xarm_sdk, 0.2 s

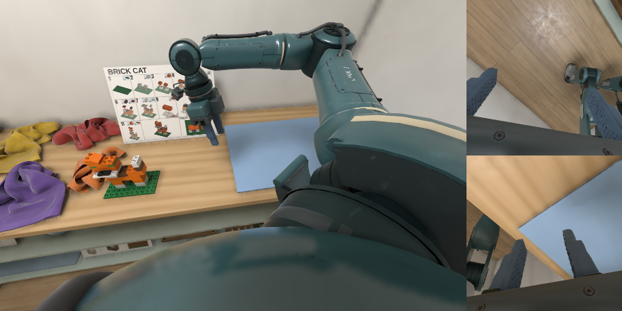R 384 -276 169, -22 -14 -97, 53 -85 0, 46. L 336 469 226, 0 0 -100, 0 -100 0, 110. Base. Head -44 46. Camera 87 -56 464, 50 -48 -72, -69 -72 0
right.set_servo_cartesian([383.6, -275.5, 168.7, 180.0, 14.8, 32.0])
right.set_gripper_position(354)
left.set_servo_cartesian([335.6, 468.8, 225.5, 180.0, 0.0, 0.0])
left.set_gripper_position(850)
base.move(0.0, 0.0, 0.0)
head.move(-43.9, 46.2)

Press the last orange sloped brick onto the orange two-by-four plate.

right.set_servo_cartesian([363.1, -308.5, 163.7, 180.0, 14.8, 29.5])
left.set_servo_cartesian([335.7, 468.9, 225.3, 180.0, 0.0, -0.1])
head.move(-43.8, 46.2)
